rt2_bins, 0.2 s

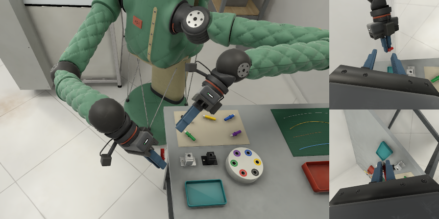R 685 493 137, -17 70 -69, -3 -71 -71, 10. L 602 496 238, 79 -18 -59, -61 -30 -73, 41. Camera 923 632 725, -54 -32 -78, -58 81 7

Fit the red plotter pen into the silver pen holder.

0 144 125 132 121 143 106 255 136 128 121 129 127 128 160
